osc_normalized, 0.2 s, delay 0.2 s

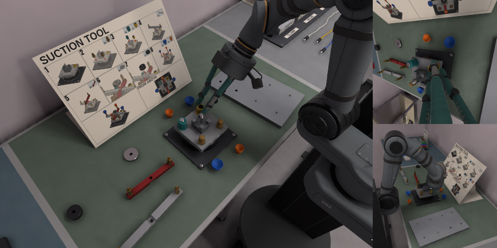R 164 -446 76, 52 -14 -84, -64 -72 -27, 27. Camera 550 -136 675, -41 -41 -82, -71 70 0

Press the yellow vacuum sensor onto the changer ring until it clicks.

[0.000, 0.000, -0.006, -0.001, -0.007, 0.002, 0.35]
